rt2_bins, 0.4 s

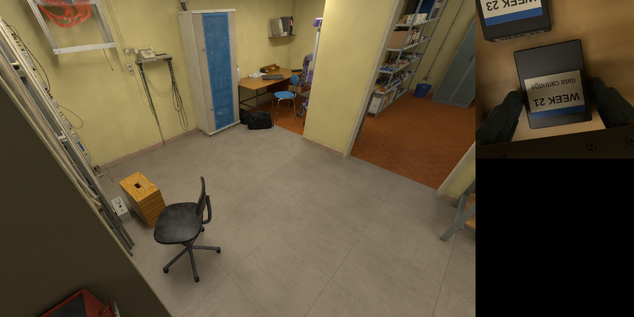R 498 131 19, 21 16 -96, 59 -80 0, 91. Base. Camera -3539 1548 1330, 81 -1 -59, -5 -100 -5

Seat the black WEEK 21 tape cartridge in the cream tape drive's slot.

0 113 117 128 128 128 128 8 128 128 128
